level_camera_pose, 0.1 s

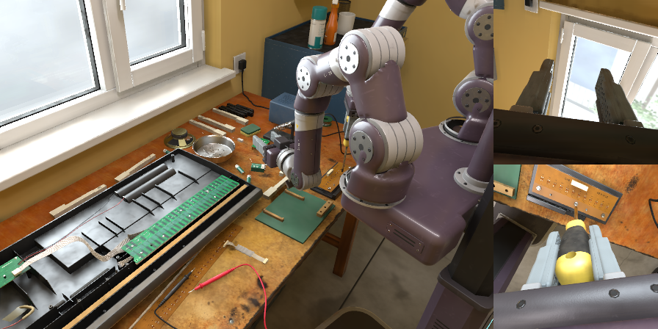R 333 600 1060, -1 100 1, 7 0 100, 32. L 77 620 1031, -44 6 90, -90 0 -44, 50. Base. Camera 1553, 2 57 82, 100 -4 0
R583650515499600501507500600032 L519655508456506590410500456050 B500500500

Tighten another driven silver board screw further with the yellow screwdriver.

R583650515499600500499500600000
